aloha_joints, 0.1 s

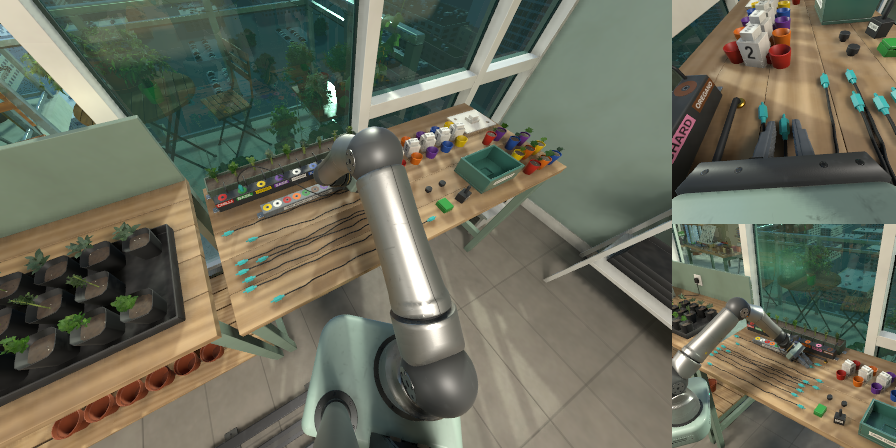R joints -28 56 5 87 -78 59 -45, 663 177 17, 56 -59 -57, -73 -69 0, 23. Torso joints 470. Base. Head 11 56. Camera 2 164 669, 55 11 -83, 20 -98 0
[-0.497, 0.969, 0.091, 1.511, -1.361, 1.037, -0.791, 0.21, 0.470, 0.000, 0.000, 0.000, 0.200, 0.977]

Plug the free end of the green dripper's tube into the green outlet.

[-0.495, 0.969, 0.090, 1.512, -1.362, 1.036, -0.790, 0.00, 0.470, 0.000, 0.000, 0.000, 0.203, 0.976]
